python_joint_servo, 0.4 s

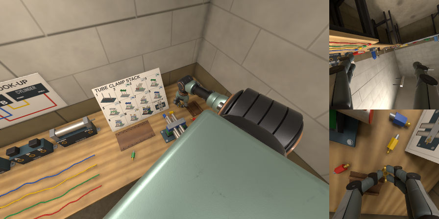R joints 0 44 74 41 -72 -12, 417 -557 70, 10 -8 -99, 100 3 10, 5, tips 0 -11 145, 12 11 147, -12 11 146. L joints -42 21 104 -74 -51 5, 302 501 134, 63 72 -29, -65 69 30, 126, tips 0 75 145, 12 -74 147, -12 -74 147. Torso joints 932. Base. Head -47 54. Camera 101 -55 824, 40 -43 -81, -73 -68 0
right.servo_j([-0.006, 0.759, 1.292, 0.718, -1.252, -0.205])
right.gripper.move(0.005)
right.move_thumb(0.000, -0.011, 0.145)
right.move_index(0.012, 0.011, 0.147)
right.move_middle(-0.012, 0.011, 0.146)
left.servo_j([-0.734, 0.359, 1.817, -1.285, -0.891, 0.093])
left.gripper.move(0.126)
left.move_thumb(0.000, 0.075, 0.145)
left.move_index(0.012, -0.074, 0.147)
left.move_middle(-0.012, -0.074, 0.147)
torso.move(0.932)
base.move(0.000, 0.000, 0.000)
head.move(-0.824, 0.943)

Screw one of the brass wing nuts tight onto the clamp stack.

right.servo_j([-0.400, 0.854, 1.844, 0.410, -1.078, 0.039])
right.gripper.move(0.000)
right.move_thumb(0.000, 0.002, 0.139)
right.move_index(0.012, 0.001, 0.142)
right.move_middle(-0.012, 0.002, 0.142)
left.servo_j([-0.734, 0.360, 1.817, -1.283, -0.891, 0.092])
